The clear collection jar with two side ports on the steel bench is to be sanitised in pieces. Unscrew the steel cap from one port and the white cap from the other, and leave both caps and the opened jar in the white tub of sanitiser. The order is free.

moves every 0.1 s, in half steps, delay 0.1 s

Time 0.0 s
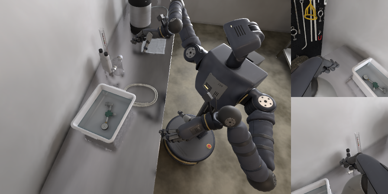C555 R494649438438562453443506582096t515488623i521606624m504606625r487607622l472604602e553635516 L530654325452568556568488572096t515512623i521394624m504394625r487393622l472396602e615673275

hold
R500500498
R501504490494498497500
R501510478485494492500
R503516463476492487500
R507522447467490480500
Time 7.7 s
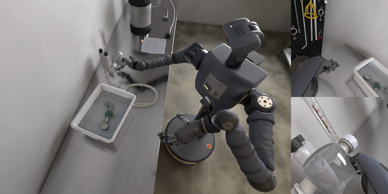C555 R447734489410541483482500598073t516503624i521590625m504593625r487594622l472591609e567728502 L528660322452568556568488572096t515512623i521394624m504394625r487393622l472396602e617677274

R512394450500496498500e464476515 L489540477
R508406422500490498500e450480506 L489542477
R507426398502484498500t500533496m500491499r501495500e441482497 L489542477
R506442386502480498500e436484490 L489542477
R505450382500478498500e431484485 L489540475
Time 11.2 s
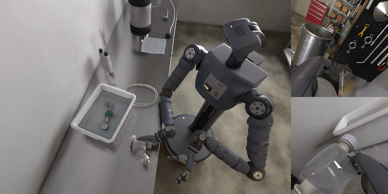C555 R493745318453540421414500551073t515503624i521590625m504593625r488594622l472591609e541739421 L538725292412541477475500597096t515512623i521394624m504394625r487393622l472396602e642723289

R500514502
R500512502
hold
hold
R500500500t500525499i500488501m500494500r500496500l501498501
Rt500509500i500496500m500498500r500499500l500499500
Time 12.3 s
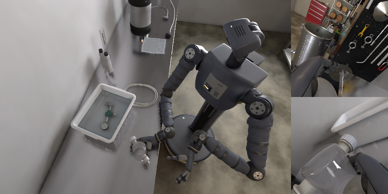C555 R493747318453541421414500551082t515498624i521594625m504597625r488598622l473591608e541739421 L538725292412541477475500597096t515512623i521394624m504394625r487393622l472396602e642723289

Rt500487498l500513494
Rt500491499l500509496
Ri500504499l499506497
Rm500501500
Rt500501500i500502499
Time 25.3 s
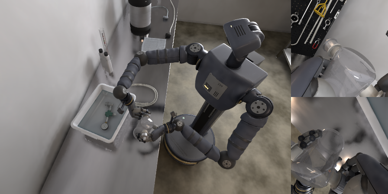C555 R506713363593535488464592488026t515518624i515575625m506543573r490540566l479539560e497682448 L497723346408522532538526589073t514498624i521411625m504409625r488407622l472411609e613730304

Rt500504500i500495500
Rt500504500i500495500
Rt500504500i500495500
Rt500501500i500497500
Rt501513497i502486496m500501500r500500498l500500498
Rt502525493i504475492m500500498r500500497
Rt503530491i505470489m500500497l501500497
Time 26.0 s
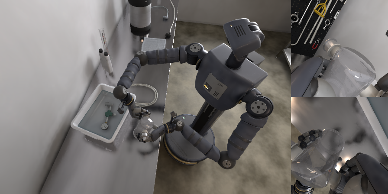C555 R506713363593535488464592487018t515522624i516568625m506543571r490540565l479539558e497683448 L497723346408522532538526589073t515498624i521411625m504409625r488407622l472411609e613730304

R502500500501502504500i504472490m500500497r500500497l501501497 L500498500500498498500
R502498500500504514500t502531490i502472489m500500497r500500497 L502498500499498494500t505467497m500509499r499505500
R502498500501504526500m500500497r500500497l500500498 L502498502501498492500
R500500502502504534500i505473490m500500497r500500497l500500498 L504498501501498490500e491490493
R498500502503506536500i505474490m500500497l500500498 L506498499500498488500
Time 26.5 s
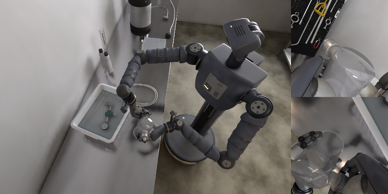C555 R506714363586549486449585489017t515522624i515565624m506544565r490540561l479540555e497680451 L497723346409526531538525589073t516498624i521411625m504409625r487407622l472412609e612729304

R496500501503508538500t503532489m500501498r500501497l500501498e498470512 L508498497500498486500
R494500501503506538500 L508498497500498486500
R492500501503506540500t502531490i502477491m500500499r500501498l500501498 L508498499500498486500
R490504501503508540500 L508498501500498488500t502467498i500518500l501501500
R488504502503508540500t503530490i502480491r499501499 L508498501500498488500
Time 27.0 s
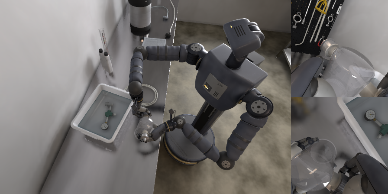C555 R505715363564575484424564494017t515522624i516561624m506547562r491541557l478541552e496674452 L498724346411536528538522590073t517498624i521410625m504408625r487407622l472412609e610728303

R488506502503508540500 L510496501500500486500
R488506502503508542500t504532490i503483492r499501499l500501499 L510494501500500486500
R490504501503508540500 L510494501500500486500
R492504499503508538500 L510494503502500488500
R494504499503508536500r500501499 L508494503503502490500t501467497m501510499r501506500l500503501
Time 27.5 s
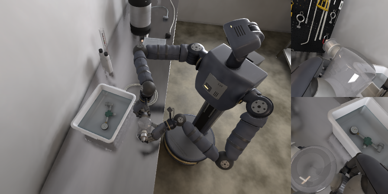C555 R502717363534593483406534500017t515521624i516560624m506546561r490542556l478542551e496670451 L500724345415546526537518591074t516497625i521410625m503408625r486407621l473411609e608726303

R496502501502506532500 L508492503501502492500
R496502501503504524500
R496502501502504512500 L507492505502502500500
R496504501
hold
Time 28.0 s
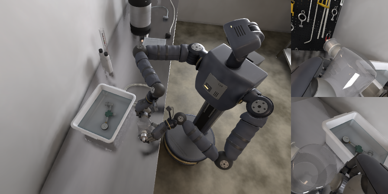C555 R501716363517597483402517503017t515521624i516560624m506546561r490543556l478542551e496669448 L501725345418551525538516591073t516497624i521410625m503408625r486407621l473411609e607725303

Lt500468497r502507501l500502501
R498502500t502520495i502490496
R506494499t500503500i500498500m500500501
R510488501502502500500t500499500i500501500 Lt499468497r501506500l500501500
R510488501t500498500i500502500
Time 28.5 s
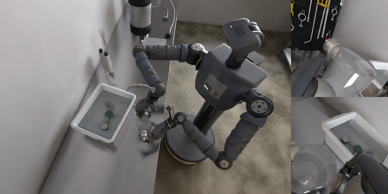C555 R502715363516597483402517503020t515519624i516561624m506547561r490543556l478542551e496669448 L501724345418550526538516591073t516497624i521410625m504408625r488407622l472411609e607725303

R508486501t501497500i500503500
R502480504t501495499i500509500m500500502r500499502l500499501
R497468508498500500500t500487500i499521501m500498507r500497503e501482510 L500500500502500500500t498467497l501498499
R494450515492502501500t500485500i500529500r500498506l501498505e502474528 L498502502506500499500
R493436521486504502500t500490501i500522500m500497508r500499504l501499503 L499500506514498500500
